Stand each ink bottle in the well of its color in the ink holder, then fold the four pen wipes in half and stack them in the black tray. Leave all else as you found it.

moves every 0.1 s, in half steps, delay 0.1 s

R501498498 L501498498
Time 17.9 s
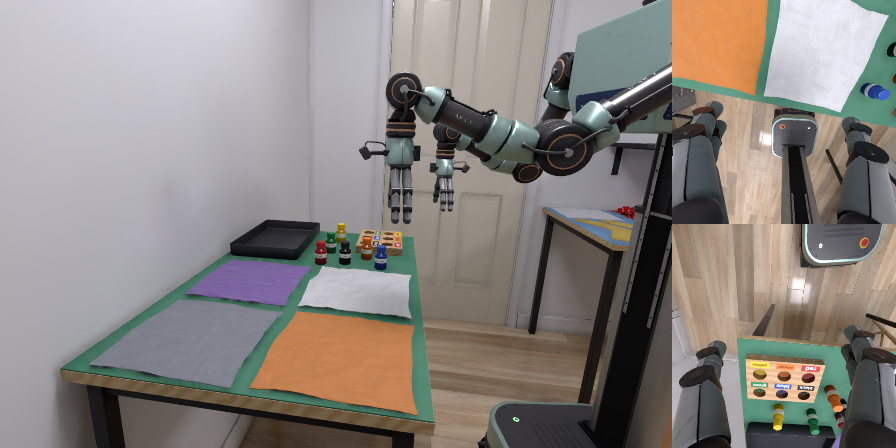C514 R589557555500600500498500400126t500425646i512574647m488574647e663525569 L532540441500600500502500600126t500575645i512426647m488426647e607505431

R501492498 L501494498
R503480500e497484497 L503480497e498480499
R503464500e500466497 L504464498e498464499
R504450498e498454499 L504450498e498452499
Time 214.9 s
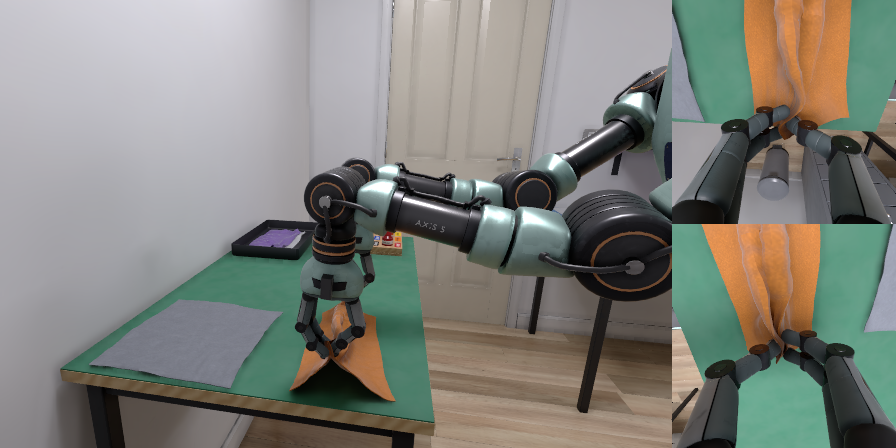C514 R505578422493600494402495519000t500489643i512505644m488506644e589528424 L497578374496600507598505481000t500510643i512498646m488497643e575528343

R492458501498498509500 L492458501506500505500
R492460501499500510500 L492460501506500508500
R490460502499500510500 L490460502505500510500
R489462504500500513500 L489462501504500511500
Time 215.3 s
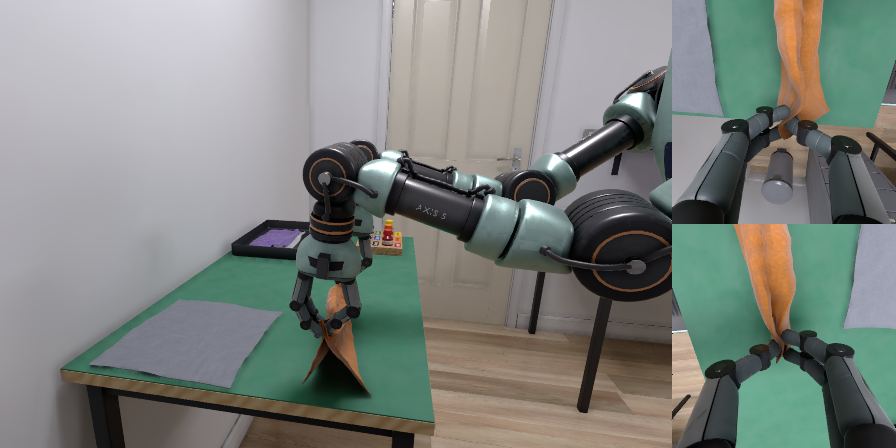C514 R503571422489599492402490518000t500489643i512505644m488506644e589528424 L495571374493599512598509481000t500510643i512498646m488497643e574527343

R488462505500500516500 L487462502504500514500
R487466502500498516500 L486464504505500515500
R485464503501498517500 L485466505505500515500
R483466504503500518500 L483468504504500517500
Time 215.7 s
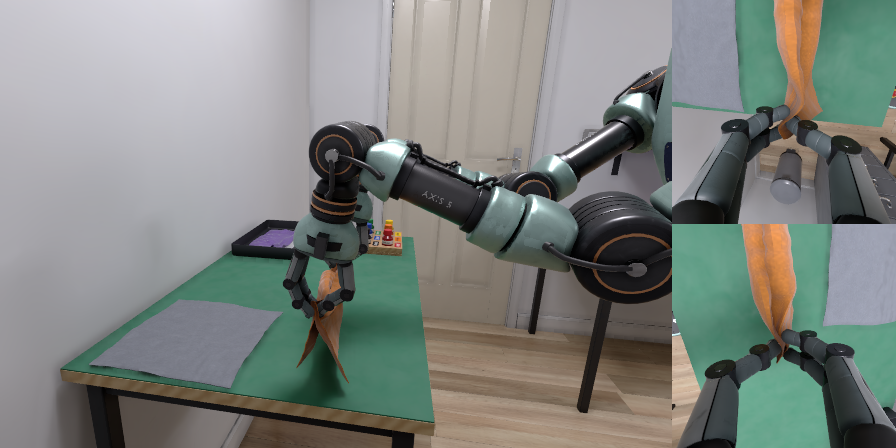C514 R500562423478597491404480518000t500489643i512506644m488506644e589529424 L491563375483597516596520482000t500510643i512498646m488497643e575528343

R482468506503500518500 L482470503504498520500
R483472504503500518500 L483472504506498518500
R486474504503500518500 L483474504504500517500
R486480504503500515500i500485493m500485493 L486478504503500515500
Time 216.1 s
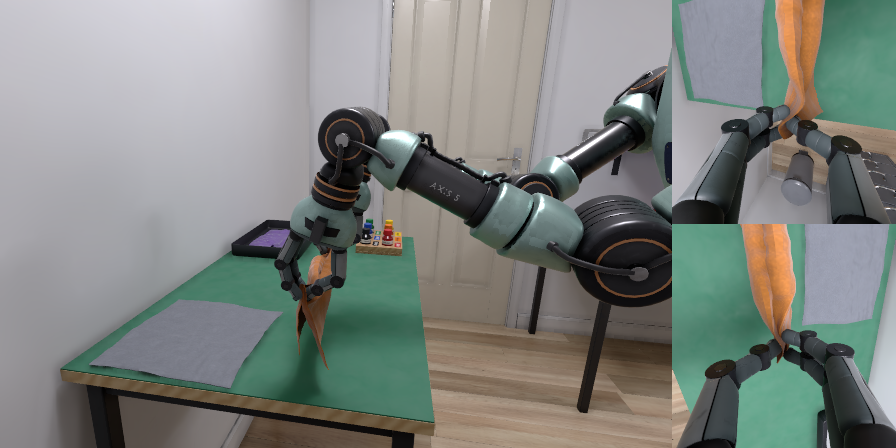C514 R496556424466594492407467517000t500489643i512506644m488506644e590530424 L487557376471594519593532484000t500510643i512498646m488497643e576529344

R489482504502500513500 L489482504502500513500
R490486502502500510500 L492486503502500510500
R493490502502498510500 L493490502502500510500
L497494500
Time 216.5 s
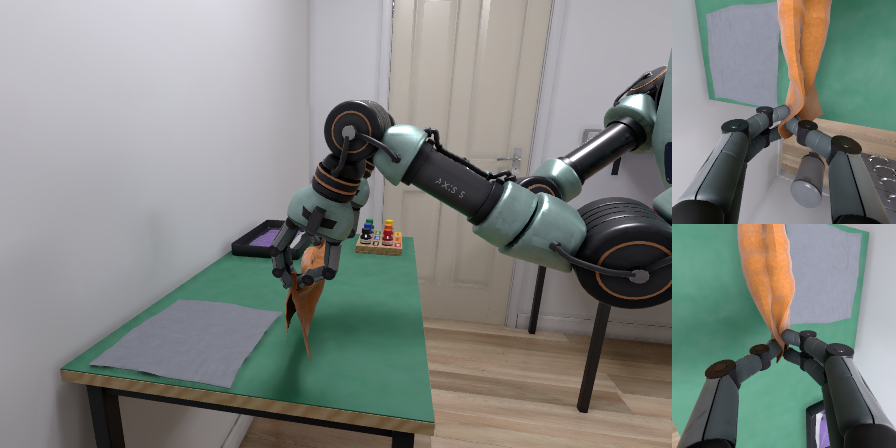C514 R493553424457590494410459517000t500489643i512505645m488506645e591531423 L484553377462590520590541484000t500510643i512498646m488497643e577530344

R502496501
hold
hold
hold
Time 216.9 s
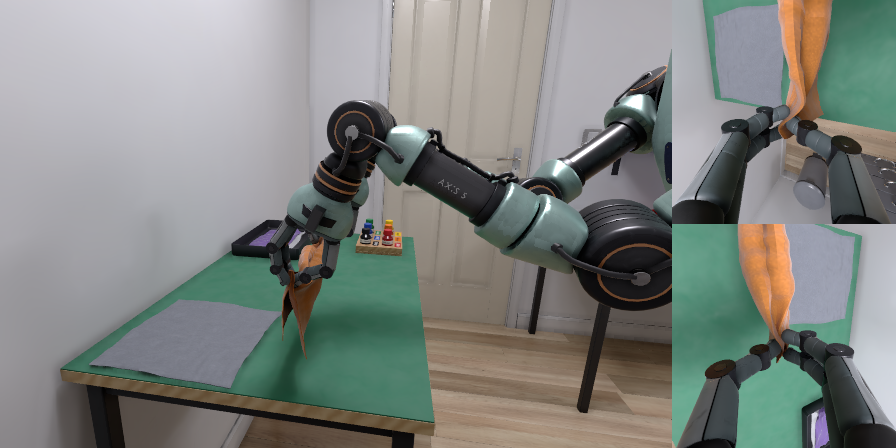C514 R492552425455589494411456516000t500489643i512505645m488506645e591531423 L483552377460589521589543484000t500510643i512498646m488497643e577530344

hold
hold
hold
hold
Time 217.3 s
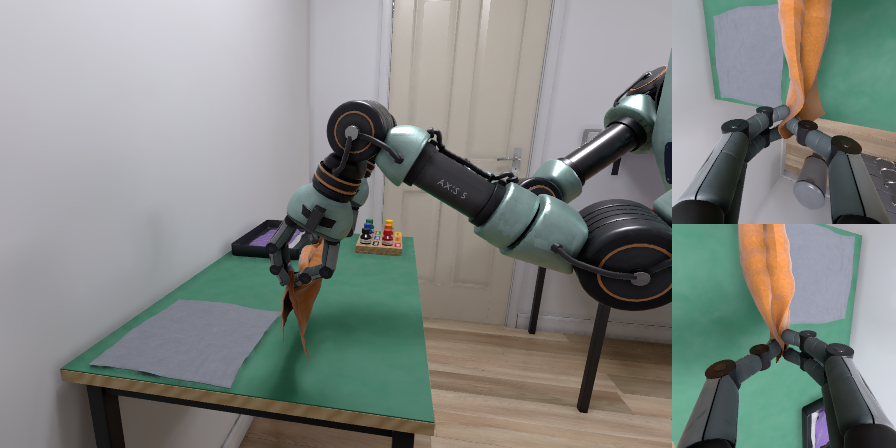C514 R492552425455589494411456516000t500489643i512505645m488506645e591531423 L483552377460589521589543484000t500510643i512498646m488497643e577530344

B501498500
B502494500
B505487500
B507479500
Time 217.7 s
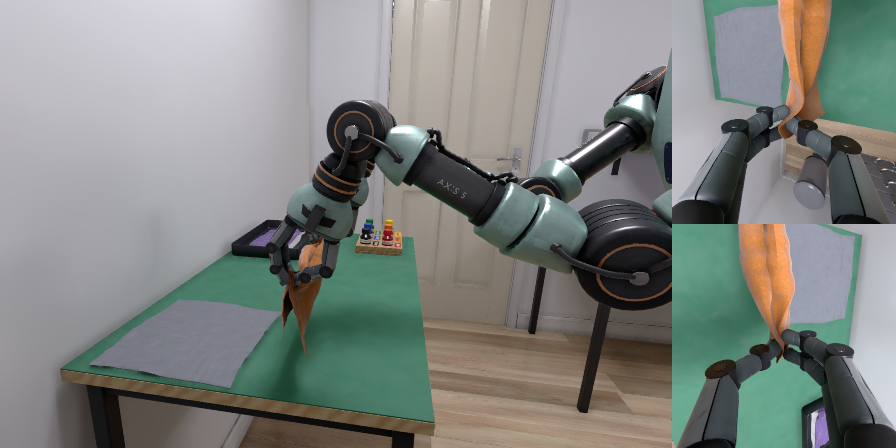C514 R492552425455589494411456516000t500489643i512505645m488506645e591531424 L483552377460589521589543484000t500510643i512498646m488497643e577530345

B510472500
B512466500
B514461499
B516454499
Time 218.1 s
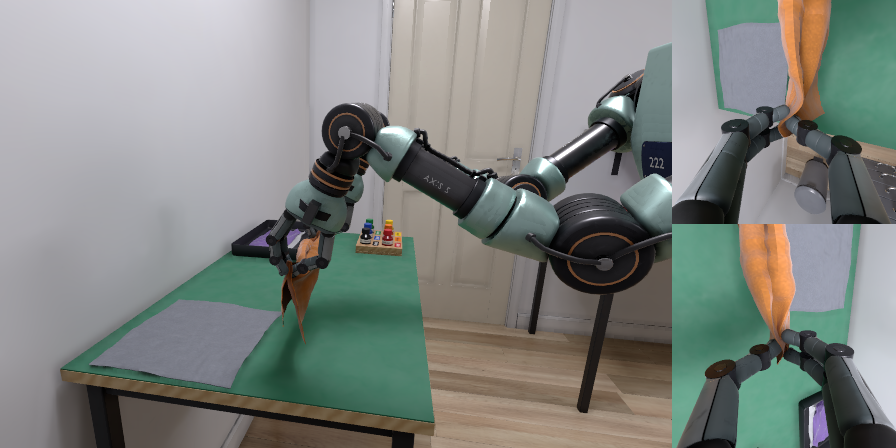C514 R490552436455589494411456516000t500489643i512505645m488506645e589531435 L481552389460589521589543484000t500510643i512498646m488497643e575530356

B518450500
B520445500
B521441500
B522436499
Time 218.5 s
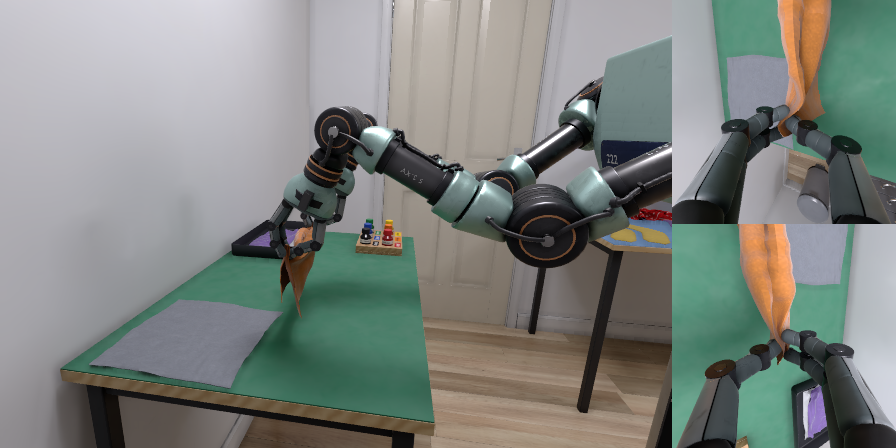C514 R486552458455589494411456516000t500489643i512505645m488506645e585531456 L477552410460589521589543484000t500510643i512498646m488497643e572530377

B523434499
R503498503 B524432499
B525430500
B525430500
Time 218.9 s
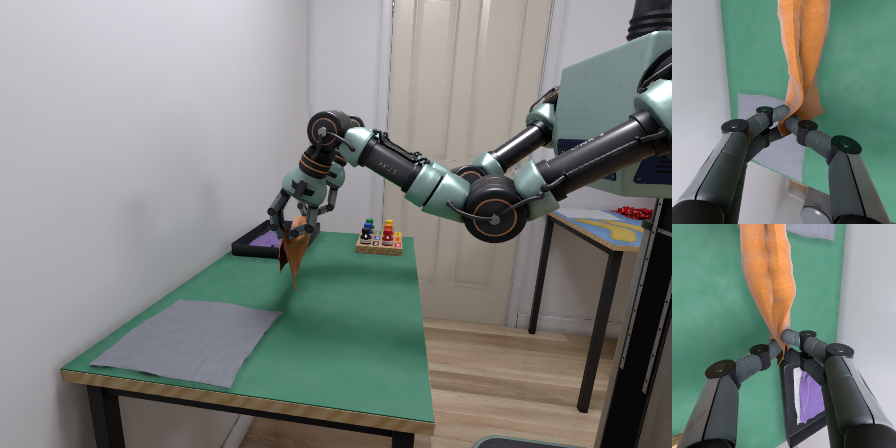C514 R482552483455589494411456516000t500489643i512505645m488506645e581531485 L473552435460589521589543484000t500510643i512498646m488497643e567530407

B525429499
B526427499
B525429499
B524432500
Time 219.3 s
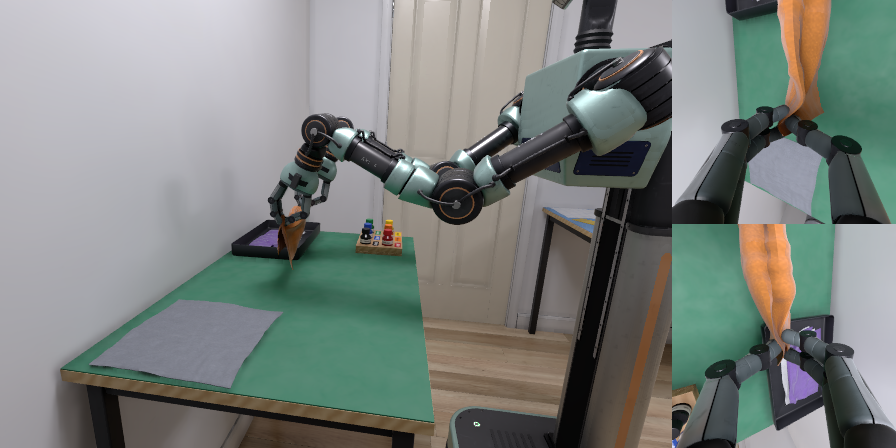C514 R476552518455589494411456516000t500489643i512505645m488506645e575531516 L467552470460589521589543484000t500510643i512498646m488497643e561530438

B523433500
B523436500
B522440499
B520444499
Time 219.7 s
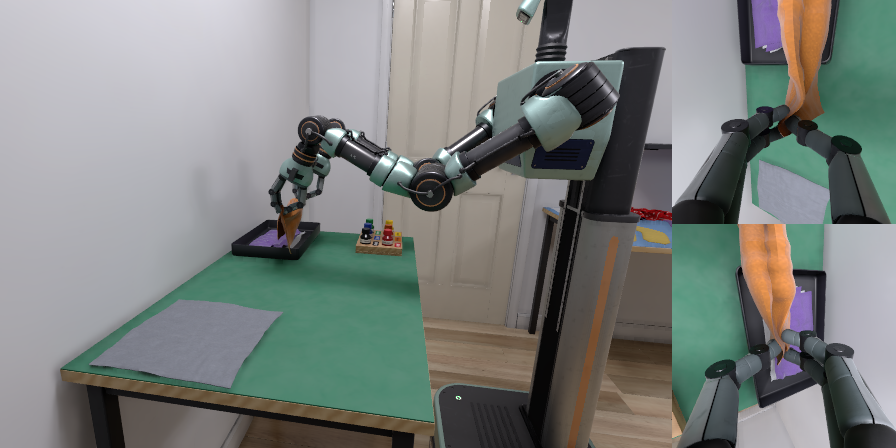C514 R471552547455589494412456516000t500489643i512505645m488506645e571531545 L462552499460589521589543484000t500510643i512498646m488497643e557530466

B518449499
B516455500
B514459500
B512465500
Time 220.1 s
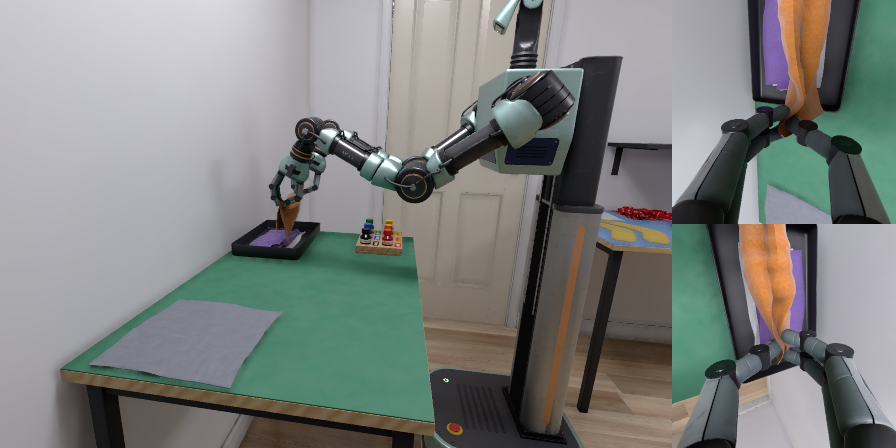C514 R467552571455589494412456516000t500489643i512505645m488506645e567532568 L458552523460589521589543484000t500510643i512498646m488497643e553530489

B510472500
B508478500
B505486500
B502493500
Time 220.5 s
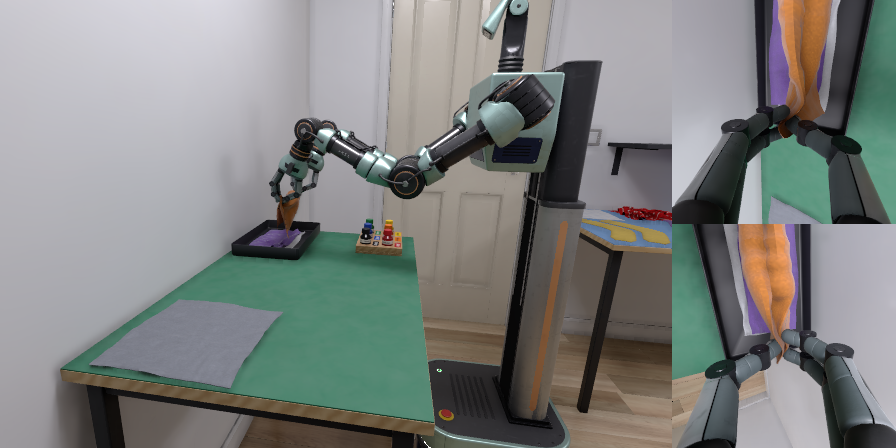C514 R466552583455589494412456516000t500489643i512505645m488506645e565532581 L457552535460589521589543484000t500510643i512498646m488497643e550530502

hold
hold
hold
hold
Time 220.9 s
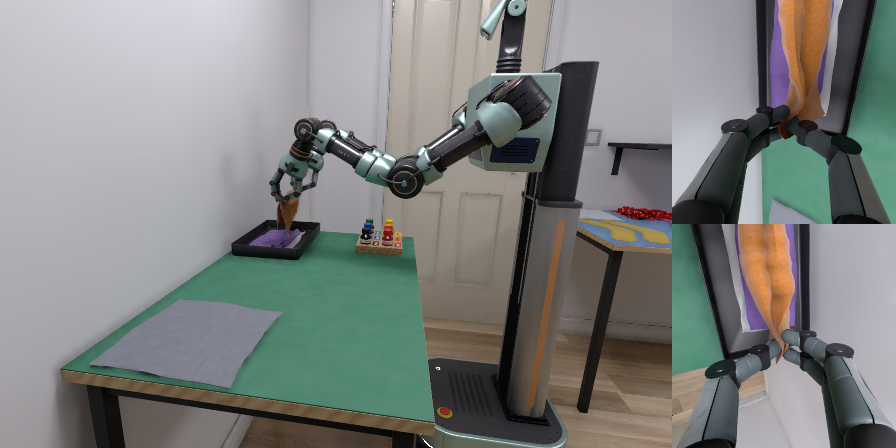C514 R465552585455589494412456516000t500489643i512505645m488506645e565532582 L456552537460589521589543484000t500510643i512498646m488497643e550530504

hold
hold
hold
hold
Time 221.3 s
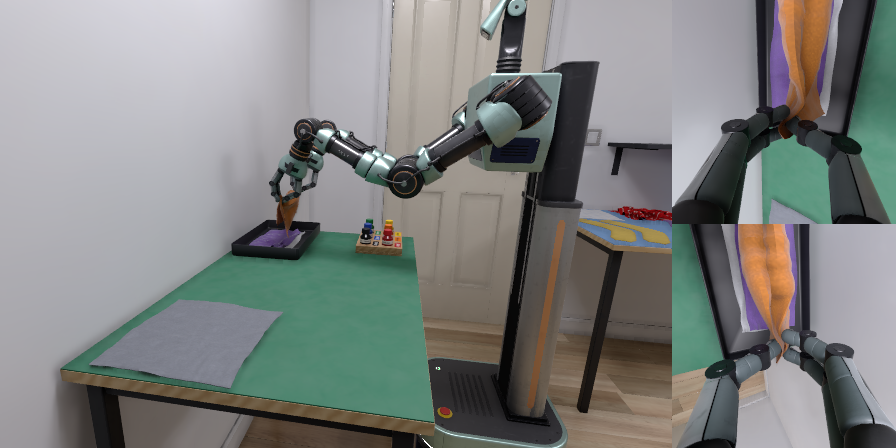C514 R465552585455589494412456516000t500489643i512505645m488506645e565531582 L456552537460589521589543484000t500510643i512498646m488497643e550530504

R497498500500500503500 L497498500500500503500
R492498501500500506500 L492498501502500504500
R483498501501500508500 L484498500503500508500
R476498500501498511500 L477498499504500511500
R467498501503498515500 L470500501503500515500
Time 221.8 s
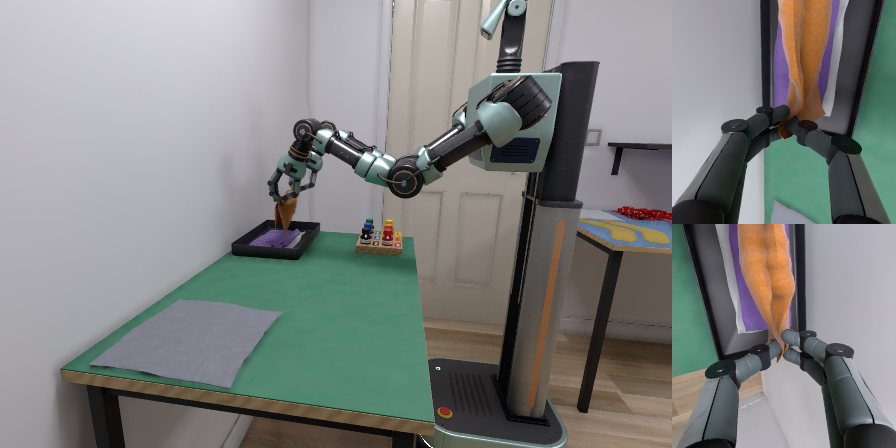C514 R463552585452588494413454516000t500489643i512505645m488506645e564531583 L454552537458588522587546484000t500510643i512498646m488497643e550530504

R463500503503498518500 L463498503504500517500
R461500503503500518500 L463500503506500518500
R462500504503500518500 L463498503506500518500
R463498503503498518500 L465500501504502520500
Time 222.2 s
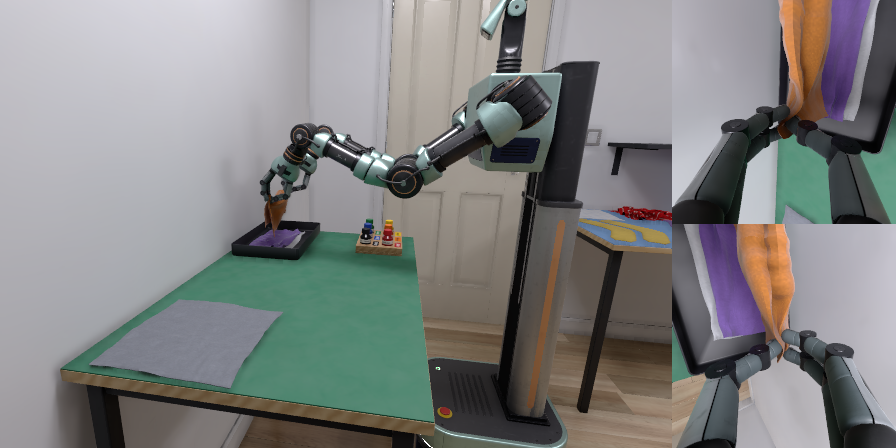C514 R455552586443582495419444515000t500489643i512505645m488506645e564531583 L446552538448582524582556486000t500510643i512498646m488497643e549530502

R463500503501498520500 L463500503504502520500
R463504503501500520500 L465504504506500518500
R465508504501500520500 L462506504506500518500
R465510504503500518500 L463510503504502520500
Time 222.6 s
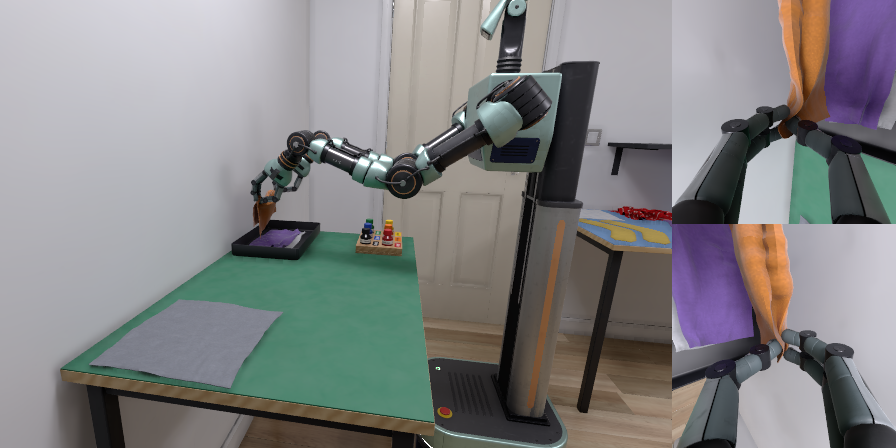C514 R446553586432574496427433513000t500489643i512505645m488506645e563530584 L438553539438574527574566487000t500510643i512498646m488497643e548530501

R466512505503498518500 L466512502504502520500
R469512505503498515500 L470512504504502517500
R476510506501500514500 L476510503502500513500
R485508503501500511500 L483506504502500510500
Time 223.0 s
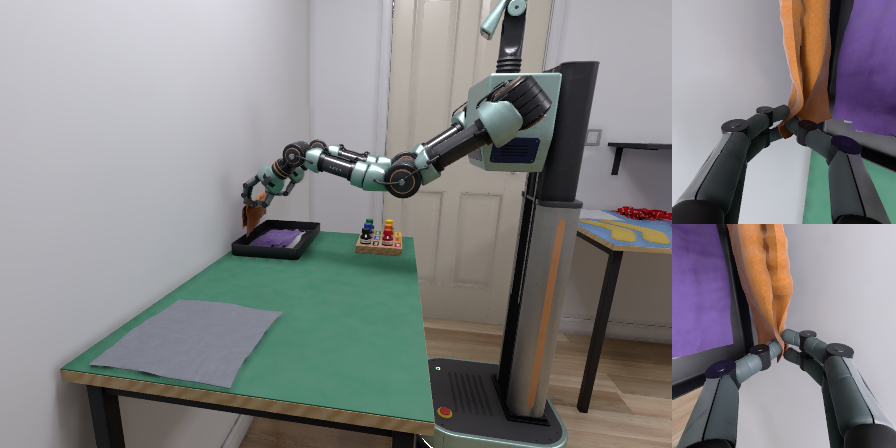C514 R438556587424565496435425511000t500490643i512505645m488506645e562529586 L430556539430565530565575488000t500510643i512498646m488497643e547529499

R492506501502500507500 L490504502502500507500
R497500500502500504500 L497500500
hold
hold
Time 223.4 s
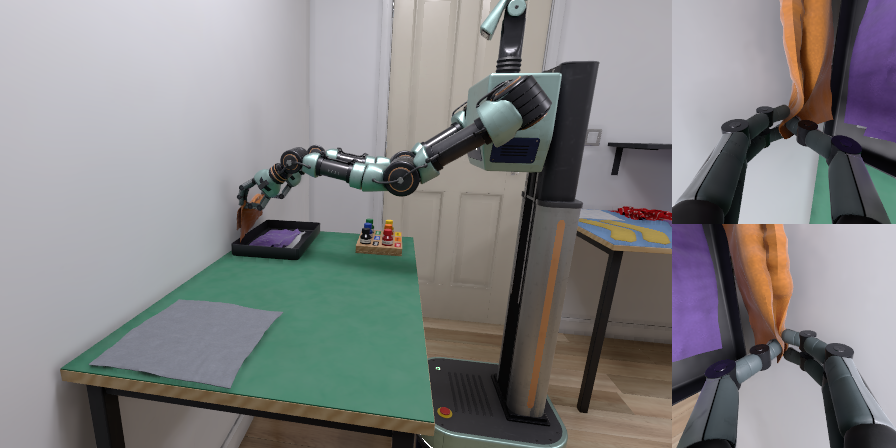C514 R435557588421561497439421511000t500490643i512506645m488506645e562528586 L427557540427561530561579489000t500510643i512498646m488497643e546528499

hold
L503498500
hold
hold
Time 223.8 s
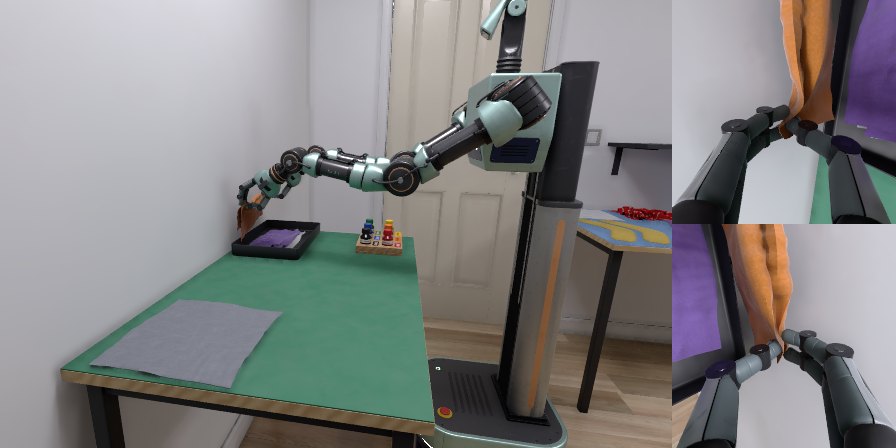C514 R435557588420560497440421511000t500490643i512506645m488506645e562528586 L427557540427561530561579489000t500510643i512498646m488497643e546528499

hold
R504500498 L504500498
R507504498 L507502498
R510508498 L510508498
R513510498 L513510498502502501500
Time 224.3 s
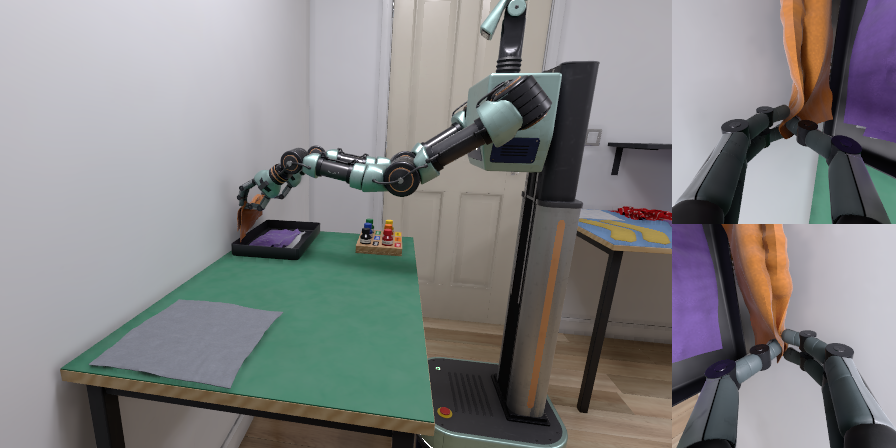C514 R436557588420561497440421511000t500490643i512506645m488506645e562529586 L427558540427561530561579489000t500510643i512498646m488497643e546529499

R515514497498498499500 L515514497
R517516496 L517516496
R518520497 L518522497
R521524497499500502500 L521524497501502498500
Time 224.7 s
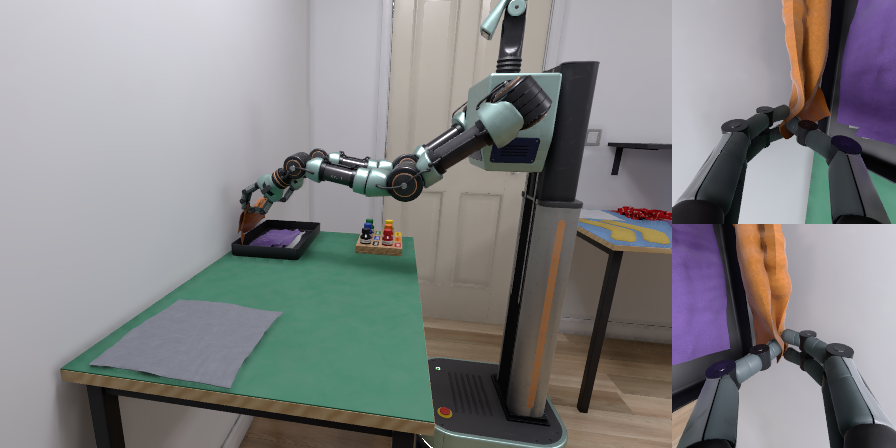C514 R438561587421561496439422511000t500490643i512506645m488506645e564531586 L429561539427560532560579489000t500510643i512498646m488497643e549532498

R521524497499498502500 L521526497
R521526497498498499500 L521524494501502498500
R521524497 L522524496
R522524496497498497500 L522524496500502497500
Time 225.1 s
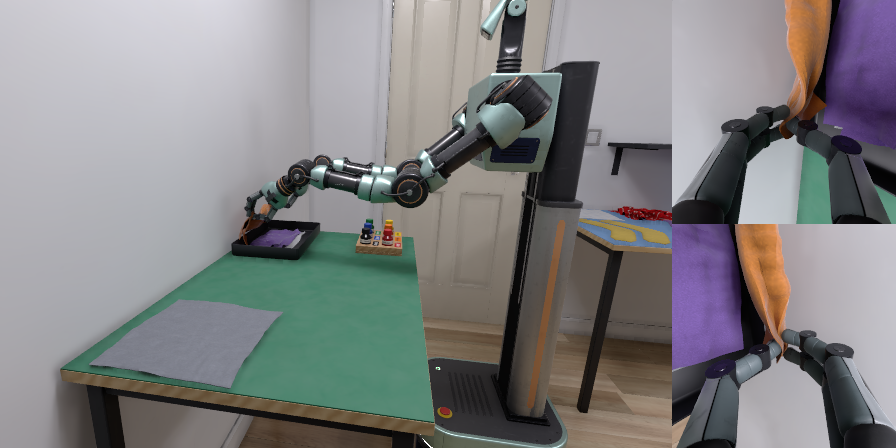C514 R442566586421561495439422511000t500490643i512506645m488506645e568536585 L433566539428561533561579489000t500510643i512498646m488497643e552536497

R524524494 L522522496501502496500
R524520497498498496500 L524522494
R525520495498498496500 L525522495500502497500
R526518494498498496500 L527520497501502496500
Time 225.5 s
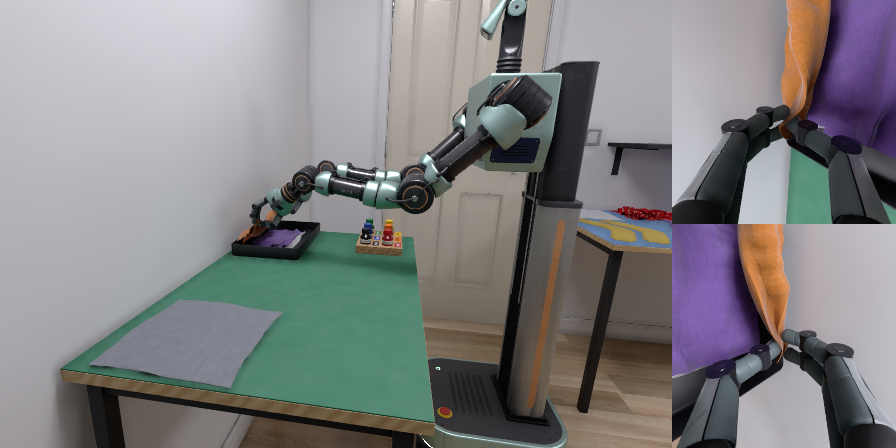C514 R446572586422563493437423511000t500490643i512505645m488506645e572540585 L438572538429562534563577489000t500510643i512498646m488497643e556540496

R528520495498498496500 L527516497500502494500
R528516495498498496500 L526518494500502494500
R527518497497498495500 L526516494500502494500
R526518494497500495500 L528518492501500493500
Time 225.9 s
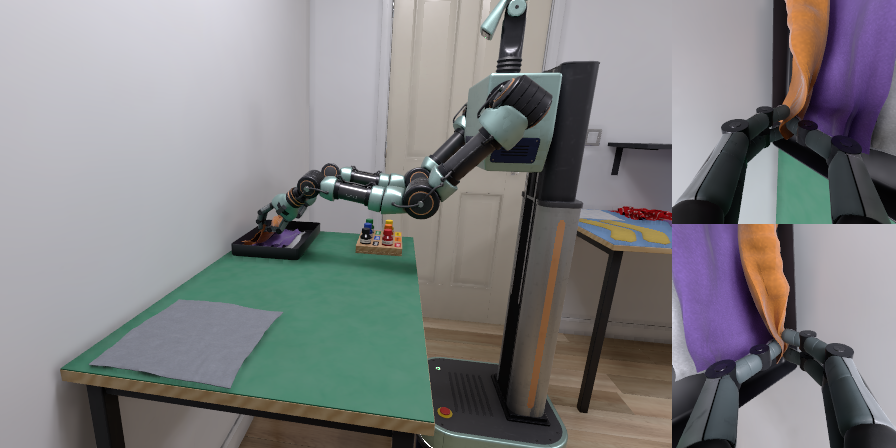C514 R451576585424565491435425511000t500490643i512505645m488506645e575543584 L443576537432565535565575488000t500510643i512498646m488497643e559543496

R525514495498500493500 L526516494501500493500
R526514494498498493500 L525516495501502493500
R524512497498498493500 L522512496500502494500
R521512497497500495500 L520510496500500494500
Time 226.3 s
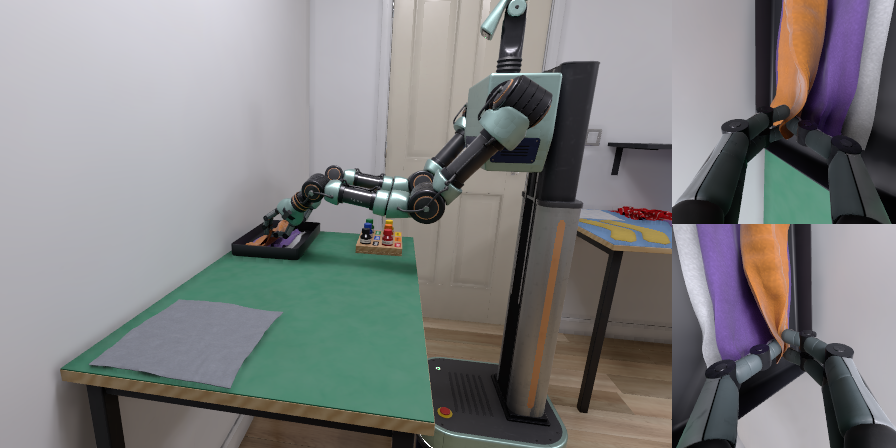C514 R456579584427568489432428512000t500490643i512505645m488506645e578546583 L447580536435567536568572488000t500510643i512498646m488497643e563546495

R517508499498500496500 L518510497500500494500
R515508497498500496500 L515506497
R510504498 L511504499500500497500
R508502497500500497500 L508502499
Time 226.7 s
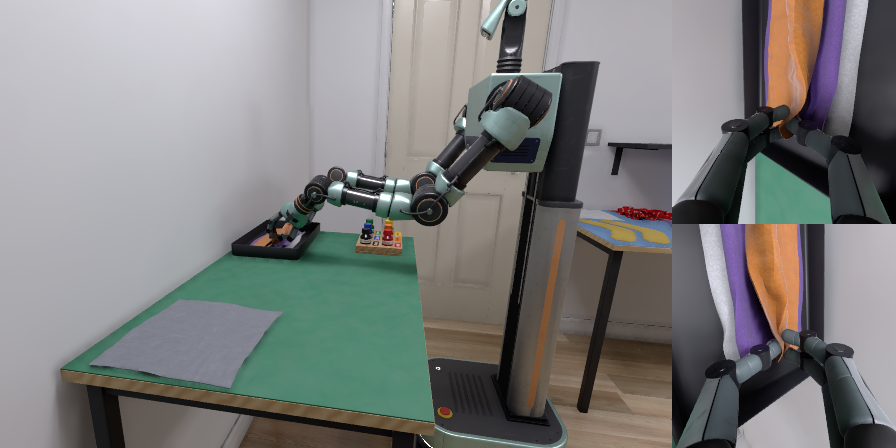C514 R460582583430570488429431513000t500490643i512505645m488506645e580547583 L451583535438570536571569487000t500510643i512498646m488497643e565547495

hold
hold
hold
R502496501t500515493i500489494m500488494 L503496500t500484492i500515492m500506497
R502494501t500500499i500504499m500503499 L503494500t500499498i500497498m500492501
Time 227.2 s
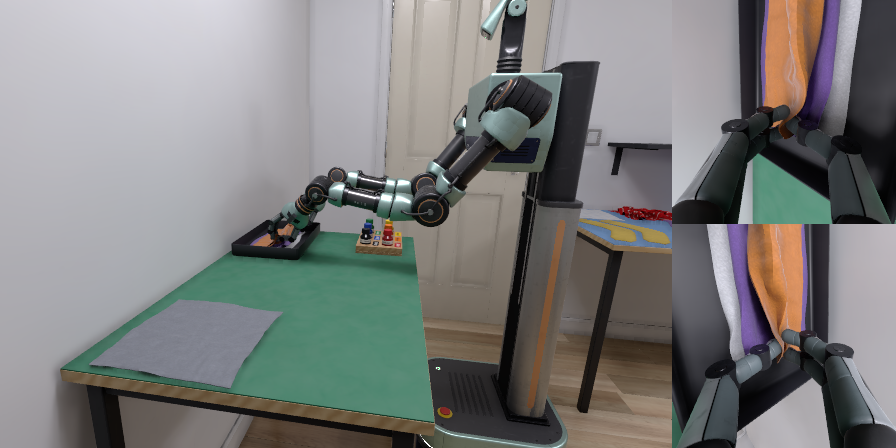C514 R461583583431571488428432513000t500490643i512505645m488506645e581547583 L452583535439571536572568487000t500510643i512498646m488497643e565548495

R503492500t500483503i500521502m500521502 L503492500t500517502i500482501m500476504
R503490500t500476503i500526502m500523502 L503492500t500524503i500475501m500476504
R501492498t500477503i500524502m500524502 L501492498t500523502i500477501m500476502
R500492500t500488500i500513500m500513500 L501492498t500512500i500481500m500487500
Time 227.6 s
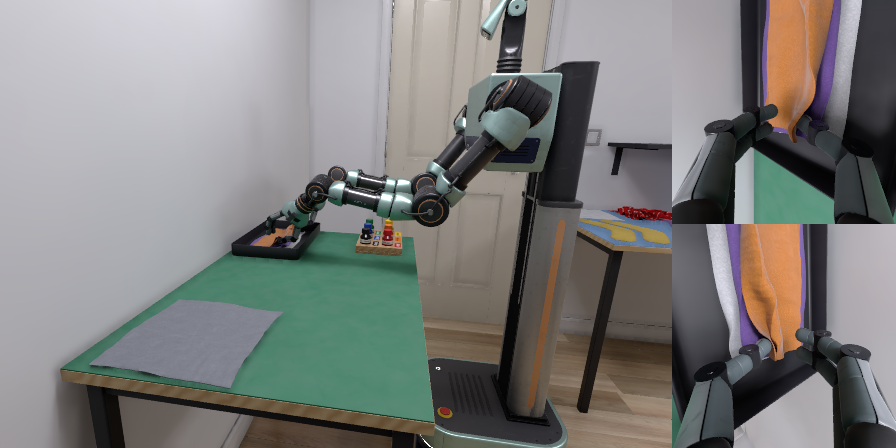C514 R461582583431571488428432513027t500477645i512521646m488520646e581547583 L452582535439571536572568487023t500523645i512485646m488480646e565548495

R501492498t500496500i500505500 L500492500t500504500i500489500m500493500
R503492500 L503492500
R504494501
R506494502 L504494498498500499500
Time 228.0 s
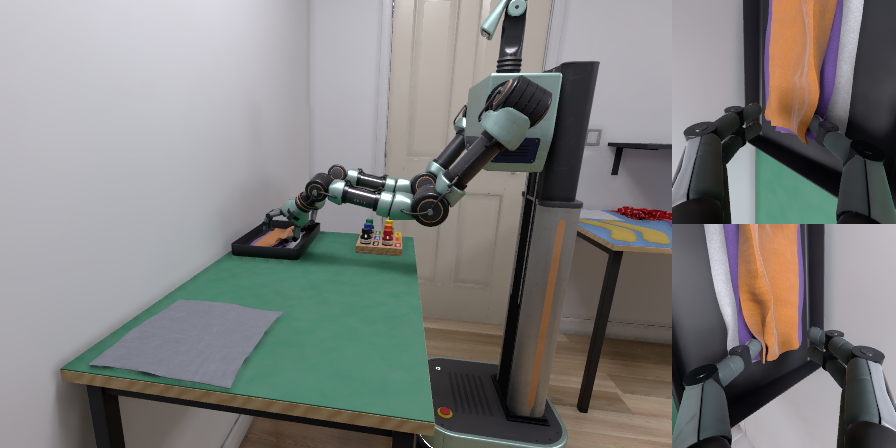C514 R461581583431571488428432513051t500465645i512533647m488533646e580547583 L452581535439571536572569487050t500534645i512467647m488467647e565548495

R506494502 L504494495
R507492504500500497500 L505490494500500497500
R508490507 L507490492498500496500
R508486507500500494500 L506486490497500495500
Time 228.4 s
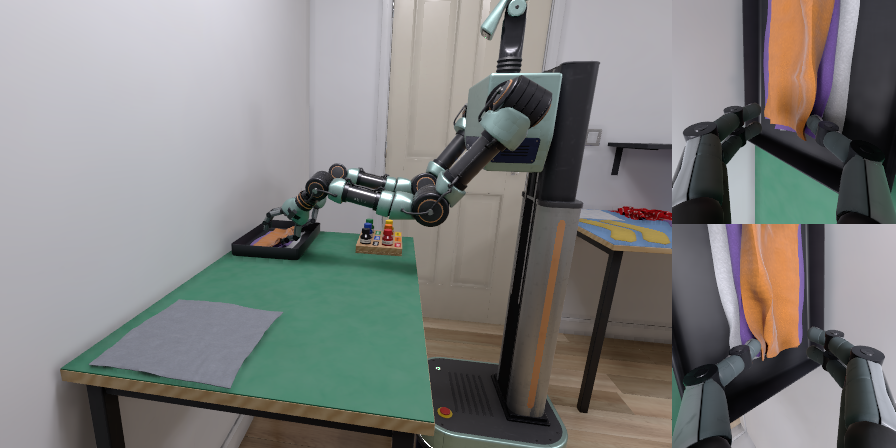C514 R462580584432572488427433513051t500465646i512533647m488533646e581547583 L453580534440572535573567487050t500534645i512467647m488467647e565548495

R510486506499500492500 L508484488498500493500
R510482506499502492500 L509482489498498490500
R513482506499502492500 L509482489496498489500
R513482506501502490500 L511480491495498490500
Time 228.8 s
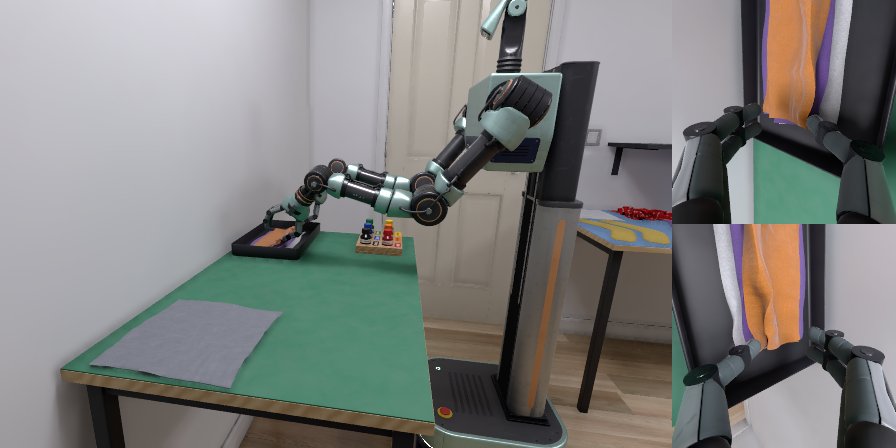C514 R463578585435575488424437514051t500465646i512533647m488533646e580547584 L454578532443575534576563486050t500534645i512467647m488467647e564547494

R515482507500500487500 L512482489495498488500
R516482506499500486500 L512482489496500486500
R516480506500502484500 L510480488495500485500
R515480505500502482500 L511480491495498485500
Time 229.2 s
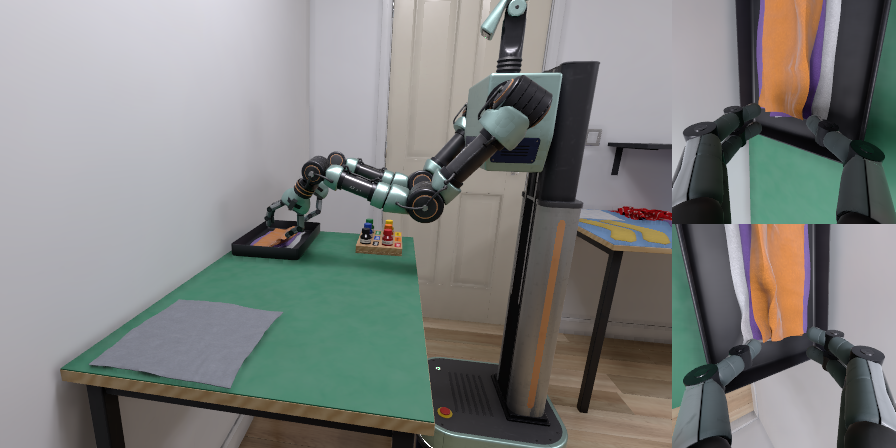C514 R466575586442580488419443514051t500465646i512533647m488533646e578545584 L456575530450581531581556485050t500534645i512467647m488467647e561545495

R509476502500502482500 L508478494493498483500
R506474502500502482500 L505474497492498482500
R504472498501502480500 L504472501492498482500
R504470495503502479500 L505468504492498482500
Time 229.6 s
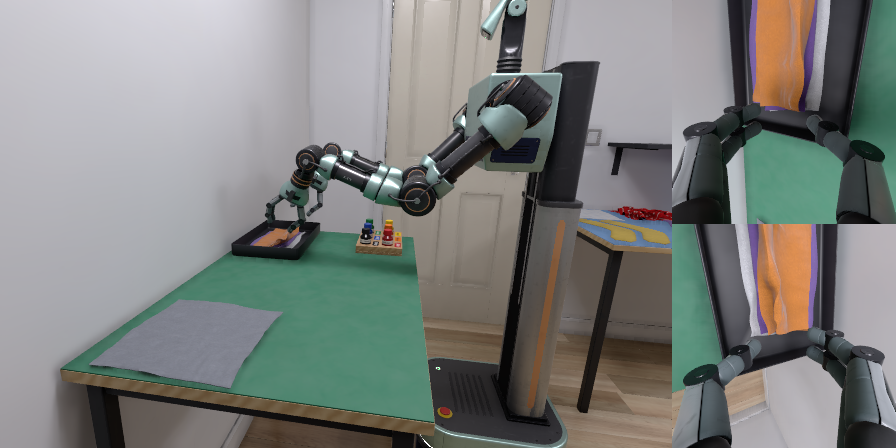C514 R468570587454588489412456516051t500465646i512533647m488533646e573541585 L458570529461588525588544484050t500534645i512467647m488467647e556541495

R501470493503502481500 L505470504490498484500
R501470493504504483500 L502470504489498485500
R500472494503502484500 L503474505491498487500
R501478496502502486500 L503478505492498488500
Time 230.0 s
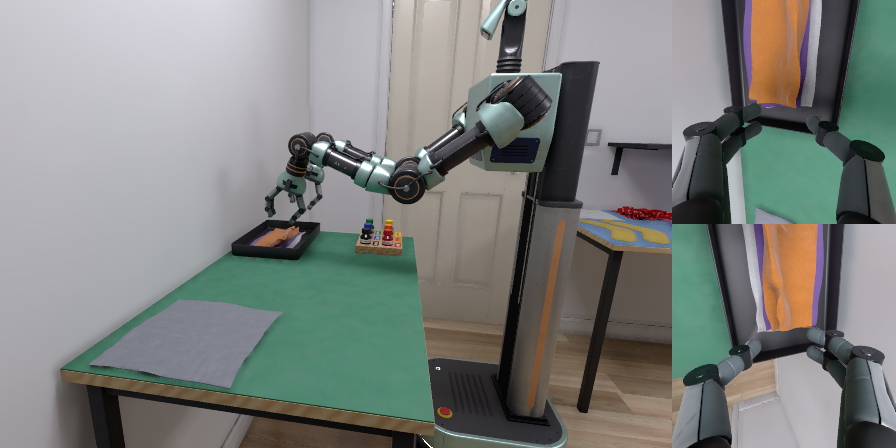C514 R468565586464593492407466516051t500465646i512533647m488533646e566533585 L458565529470593520593534482050t500534645i512467647m488467647e550533498

R503484497501502490500 L503484505495498490500
R501486496502500494500 L502486504497498495500
R503492497503500497500
L503496500498500499500
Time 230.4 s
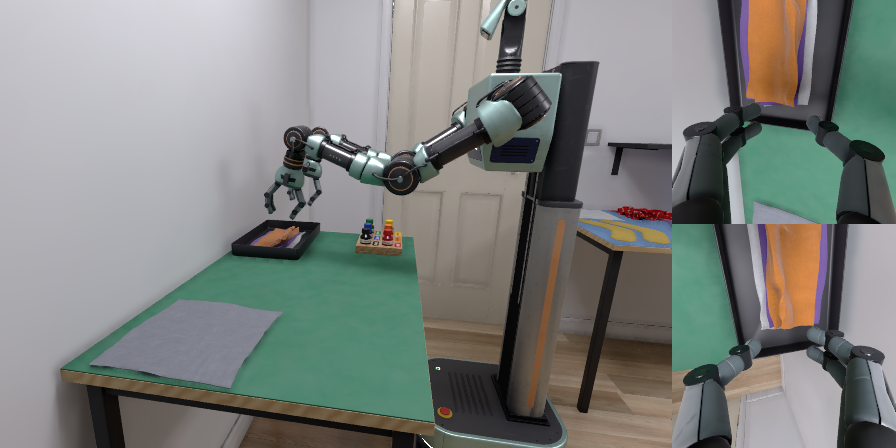C514 R468562585472596494405473517051t500465646i512533647m488533646e562528585 L458562530476596515595526483050t500534645i512467647m488467647e546528500

hold
L503496500
hold
B501504501
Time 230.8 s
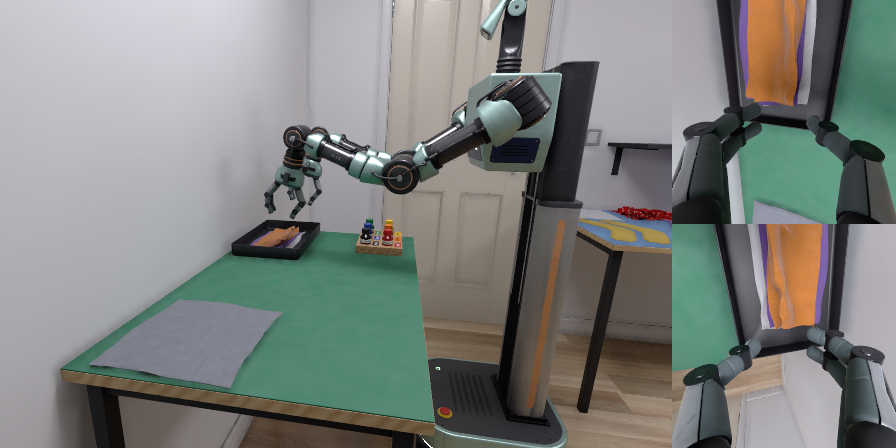C514 R468562585472596494405474517051t500465646i512533647m488533646e561527585 L458561530477596515595526483050t500534645i512467647m488467647e546527500

B502512502
B503522503
B504530504
B505539506
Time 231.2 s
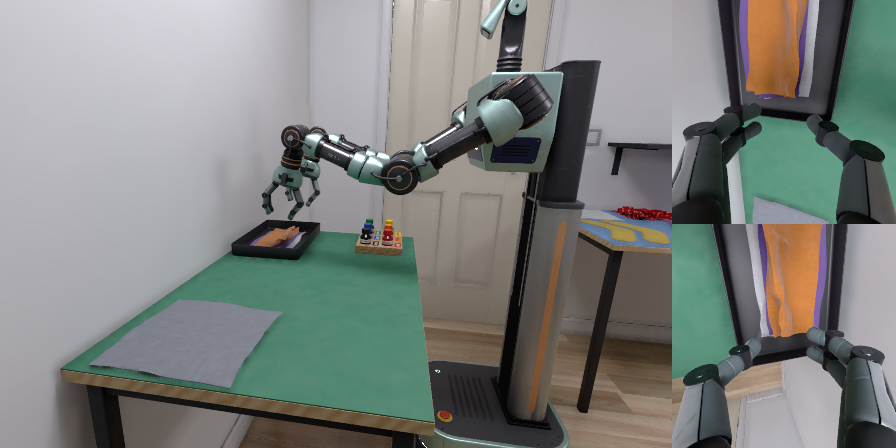C514 R466562580472596494405474516051t500465646i512533647m488533646e560527580 L457561525477596514595526483050t500534645i512467647m488467647e545527496

R501496496500500500500 B507546507
B508553508
B508558508
B508563509
